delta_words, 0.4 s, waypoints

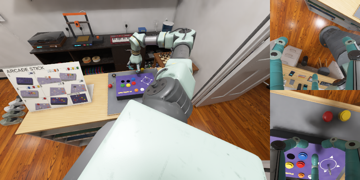R 7 499 606, 0 100 0, 99 0 -17, 36, tips 0 -26 132, 23 13 132, -23 13 132. L -432 132 -84, 0 100 0, 46 0 89, 142, tips 0 82 147, 71 -41 147, -71 -41 147. Base. Head -62 52. Camera 605, 0 79 62, 100 0 0

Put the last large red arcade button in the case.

R right 18 down 21 away 73 ccw 4 open 1t500500500i500500500m500500500 L near 1 tipaway 0 B500500500 E501500
